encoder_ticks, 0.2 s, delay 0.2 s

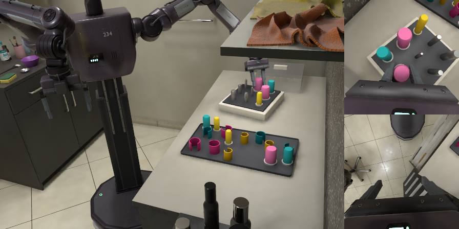R joints 136 17 -129 82 -75 46 146, 539 -135 328, 0 0 -100, 0 100 0, 110. L joints 29 117 -111 76 25 44 -89, 148 731 89, 48 -7 -88, -13 -99 0, 39. Torso joints 767. Base. Camera 1476 4 780, -85 17 -49, 24 97 -9
3590,2241,583,2982,1194,2566,3710,110,2375,3379,790,2912,2330,2544,1030,39,767,0,0,2048

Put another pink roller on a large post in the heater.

3590,2239,584,2981,1193,2567,3710,110,2376,3375,791,2909,2328,2544,1031,51,767,0,0,2048
